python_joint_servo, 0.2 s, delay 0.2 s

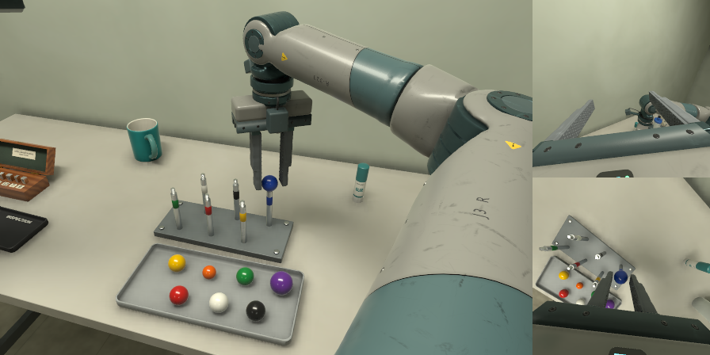R joints 90 23 -83 85 -91 97 -149, 669 -99 130, 0 0 -100, 51 -86 0, 40. L joints 64 28 -17 133 -129 84 47, 616 110 472, 79 -61 -9, -56 -77 29, 128. Torso joints 678. Camera 120 -242 529, 79 22 -57, 27 -96 1
right.servo_j([1.574, 0.402, -1.443, 1.477, -1.582, 1.700, -2.602])
right.gripper.move(0.040)
left.servo_j([1.120, 0.489, -0.293, 2.329, -2.246, 1.461, 0.816])
left.gripper.move(0.128)
torso.move(0.678)

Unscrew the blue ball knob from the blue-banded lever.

right.servo_j([1.566, 0.401, -1.437, 1.479, -1.589, 1.703, -1.600])
